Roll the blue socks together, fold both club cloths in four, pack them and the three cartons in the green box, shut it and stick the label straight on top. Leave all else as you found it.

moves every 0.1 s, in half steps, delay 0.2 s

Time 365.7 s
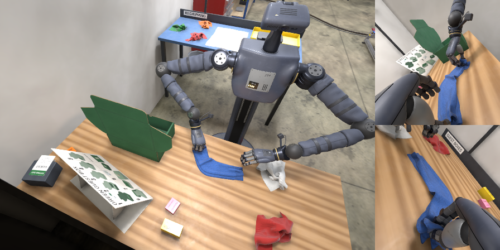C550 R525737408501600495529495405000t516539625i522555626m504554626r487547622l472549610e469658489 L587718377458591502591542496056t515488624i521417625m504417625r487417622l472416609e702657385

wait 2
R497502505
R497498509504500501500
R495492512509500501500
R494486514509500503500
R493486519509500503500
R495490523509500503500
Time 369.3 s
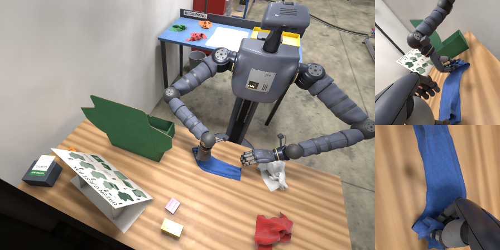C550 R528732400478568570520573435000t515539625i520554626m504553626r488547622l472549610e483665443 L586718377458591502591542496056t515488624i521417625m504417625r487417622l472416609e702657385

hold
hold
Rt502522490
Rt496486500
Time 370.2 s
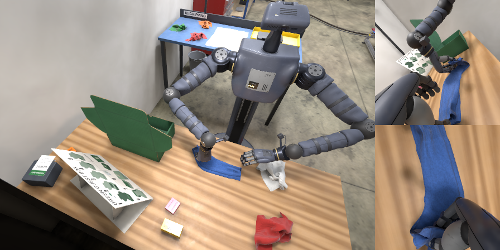C550 R528732399478569569521572434001t511523625i520537618m505542620r488547622l472549610e483665443 L586718377458591502591542496056t515488624i521417625m504417625r487417622l472416609e702657385

Rt500499500
hold
hold
hold
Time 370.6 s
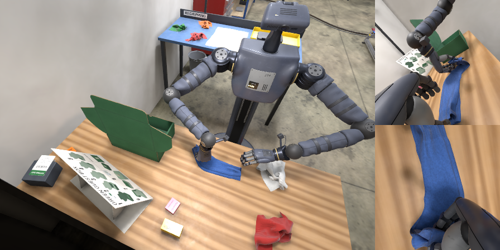C550 R528732399478569569521572434006t510517624i520533616m505542620r488547622l472549610e483665443 L586718377458591502591542496056t515488624i521417625m504417625r487417622l472416609e702657385

hold
R501498496497500499500
R503498491
R505498484497502499500
R506498479496500499500
R507498477494500500500
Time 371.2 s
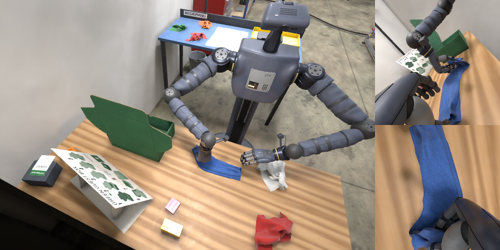C550 R528732398479570568521571433006t510517624i520533616m505542620r488547622l472549610e483665443 L586718377458591502591542496056t515488624i521417625m504417625r487417622l472416609e702657385

R508498479493500498500
R508498479495500497500
R506494479493500498500
R505488484489500497500
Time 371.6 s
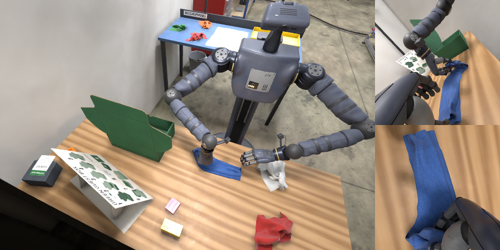C550 R530731392480573565522568430006t510517624i520533616m505542620r488547622l472549610e485666440 L586718377458591502591542496056t515488624i521417625m504417625r487417622l472416609e702657385

R505482488486500494500
R503478489484500495500
R501478491484500495500e485486513
R502482493486500496500
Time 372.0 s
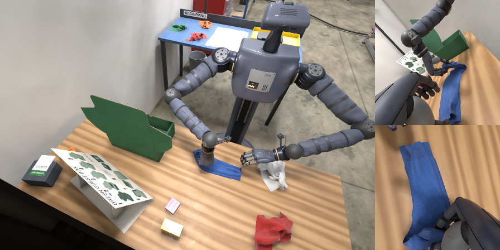C550 R531728388482580557524560423006t510517624i520533616m505542620r488547622l472549610e484665441 L586718377458591502591542496056t515488624i521417625m504417625r487417622l472416609e702657385

R503488495491500497500
R501494497
R500498500
hold
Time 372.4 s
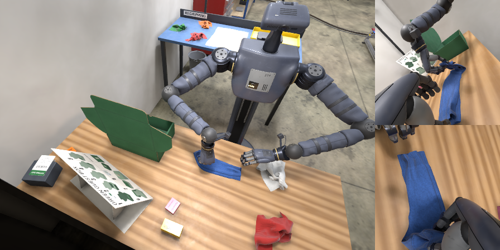C550 R532725387484585551525553419006t510517624i520533616m505542620r488547622l472549610e482663443 L586718377458591502591542496056t515488624i521417625m504417625r487417622l472416609e702657385

hold
hold
hold
hold
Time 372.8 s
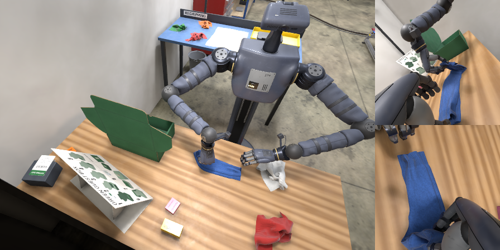C550 R532725387484585551525553419006t510517624i520533616m505542620r488547622l472549610e482663443 L586718377458591502591542496056t515488624i521417625m504417625r487417622l472416609e702657385

R499502504
R497506509
R494510514503500501500
R495512518
R496512520503500501500
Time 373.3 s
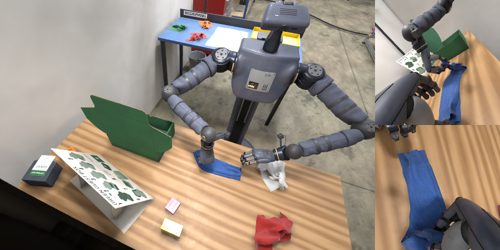C550 R531727389484584551525554419006t510517624i520533616m505542620r488547622l472549610e481663445 L586718377458591502591542496056t515488624i521417625m504417625r487417622l472416609e702657385

R494512521
R492512521
R494512521497500499500
R494510521495500497500
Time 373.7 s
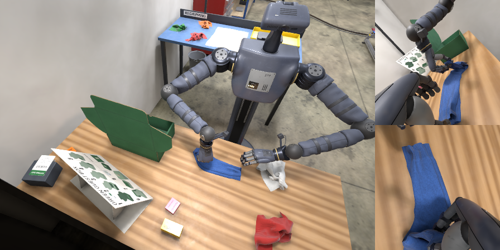C550 R530729393484584552524555420006t510517624i520533616m505542620r488547622l472549610e480664448 L586718377458591502591542496056t515488624i521417625m504417625r487417622l472416609e702657385

R492510521493500498500
R494510521493500498500
R494512521492500496500
R495510518493500498500
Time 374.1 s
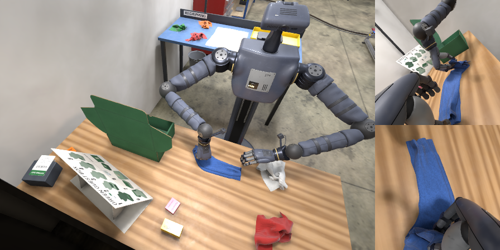C550 R528732398485586548525551417006t510517624i520533616m505542620r488547622l472549610e477664454 L586718377458591502591542496056t515488624i521417625m504417625r487417622l472416609e702657385

R496504514496500499500
R498502507497500499500
hold
hold
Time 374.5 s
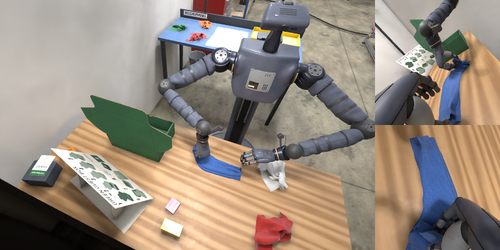C550 R528733401486588545526547416006t510517624i520533616m505542620r488547622l472549610e475664458 L586718377458591502591542496056t515488624i521417625m504417625r487417622l472416609e702657385

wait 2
Rt505513500i501514506m499516504r500511500l499507500
R499498498498500501500t505505500i501537509m499526505r499527502l499527500
R501496497496500499500t504495500i501541509m499535505r498532500l500531500
R501494497t502486500i501536504r501524500l501529500
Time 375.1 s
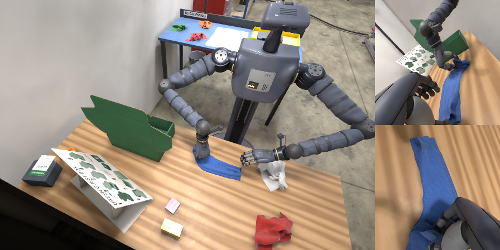C550 R528733400486589544526546415012t513524624i520546621m504555623r487557622l471556610e475664459 L586718377458591502591542496056t515488624i521417625m504417625r487417622l472416609e702657385

R501494497497500499500i500521501m500516501
R501494497495500497500m500509500r501507499l501507499
R499496498495500497500t500497500l501503499
R499496498496500499500
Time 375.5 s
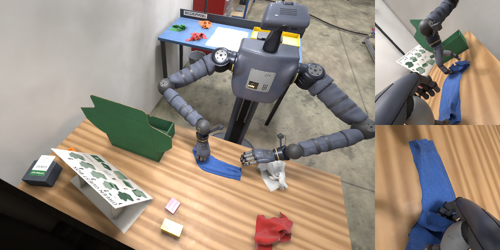C550 R528732400487590541526543414056t515511624i521583626m504581626r488582622l472585610e475663460 L586718377458591502591542496056t515488624i521417625m504417625r487417622l472416609e702657385

R501494497496500499500
R501494497496500499500
R501494497496500499500
R501494497495500497500
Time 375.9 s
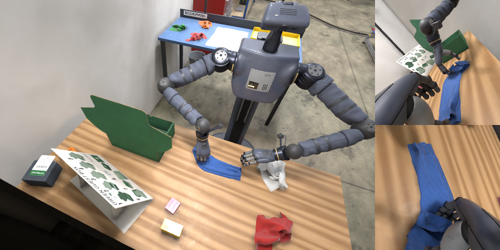C550 R528731399488592538527540412060t515509624i521584626m504584626r487585621l472587609e474663461 L586718377458591502591542496056t515488624i521417625m504417625r487417622l472416609e702657385

hold
R500498500
hold
R502498499498500501500
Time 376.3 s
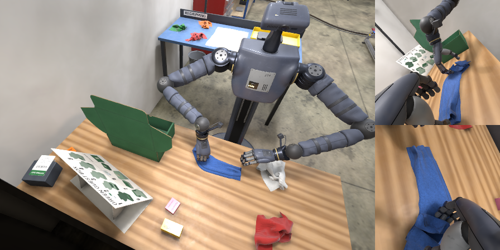C550 R528730399489592536527538412060t515509624i521584626m504584626r487585621l472587609e474663462 L586718377458591502591542496056t515488624i521417625m504417625r487417622l472416609e702657385

hold
hold
R497502505495500497500t500505500i500497500m500496500r500496500l500496500
R495500510490498495500i500496500r500495500l500495500
R494500514484498495500
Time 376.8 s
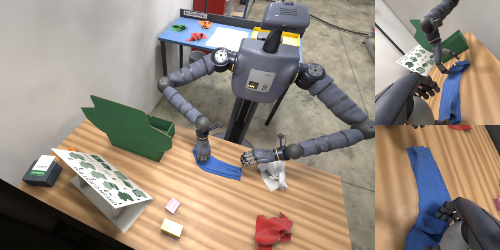C550 R528730398489593535527537411060t515509624i521584626m504584626r487585621l472587609e473663463 L586718377458591502591542496056t515488624i521417625m504417625r487417622l472416609e702657385

R493500517477498493500t500504500r500495500l500495500
R494500521476498491500t501510499i500496499m500497499r500495500l500495500
R494498521476496491500t500502500i500498500m500499500l500496500
R492500520476496491500t500498500i501500500r500502500l500503500
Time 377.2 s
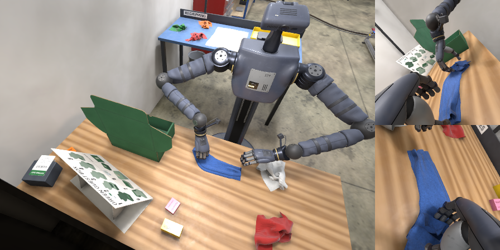C550 R527730401493597521530522407050t515515624i521580626m504580626r487578622l472580609e470660474 L586718377458591502591542496056t515488624i521417625m504417625r487417622l472416609e702657385

R492502520477498493500i500501500r500504500
R493502519475498493500
R493504519474498492500
R493512517476498491500
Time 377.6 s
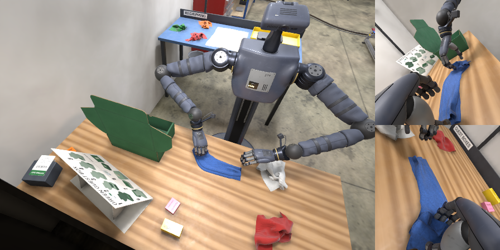C550 R526730404498600506533506406049t515515624i521579625m504579625r487578622l472581609e469657483 L586718377458591502591542496056t515488624i521417625m504417625r487417622l472416609e702657385

R496518514480498492500
R497522509487500494500
R497522505493500498500
R501518502496500499500
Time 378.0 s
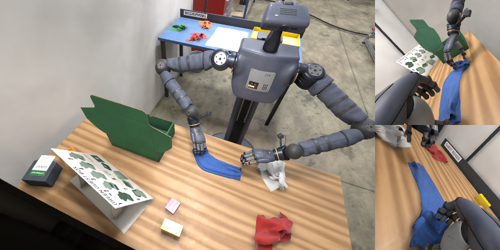C550 R525733408505599486534486407050t515514624i521579625m504579626r487580622l472582609e469655494 L586718377458591502591542496056t515488624i521417625m504417625r487417622l472416609e702657385

R500512500
hold
R500504500
hold
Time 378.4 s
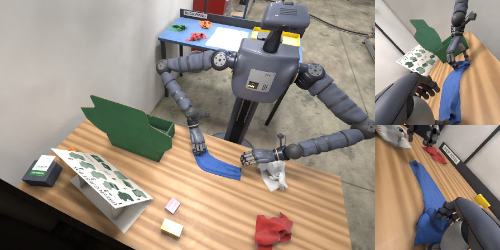C550 R525736408506598483534482408050t515514624i521579625m504579626r487580622l472582609e469656494 L586718377458591502591542496056t515488624i521417625m504417625r487417622l472416609e702657385

hold
R499504498t500506500i500495500m500495500r500495500l500495500
hold
R499506498502500499500m500495500r500495500l500495500
R501506496503500501500t500505500i500495500m500494500r500495500l500495500
R501504496503500501500r500495500l500495500
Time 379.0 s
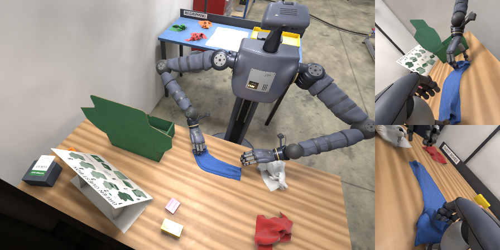C550 R525736408506598484534483408044t515517624i521576625m504576626r487576622l472578609e469656494 L587718377458591502591542496056t515488624i521417625m504417625r487417622l472416609e702657385

R501506497t500504500i500496500m500494500r500495500l500495500
Rt500504500i500495500m500494500r500495500l500495500
R500506500503502501500t500504500m500494500r500495500l500495500
R499506498t500505500i500495500m501494500r500495500l500495500
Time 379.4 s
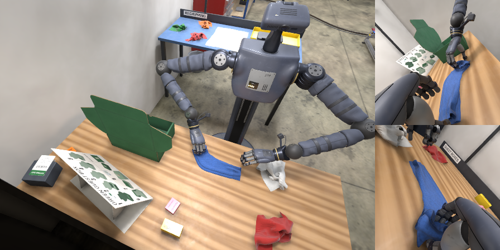C550 R525736407506599485534484407035t515521624i521571625m504570626r487570622l472572609e469657493 L587718377458591502591542496056t515488624i521417625m504417625r487417622l472416609e702657385

R499506498504500501500t500505500i500495500m501494500r500495500l500495500
Rt500505500i500495500m500494500r500495500l500495500
R499508503504500501500t500505500i500495500m500494500r500495500l500495500
R499508503t500505500i500495500m500494500r500495500l500495500
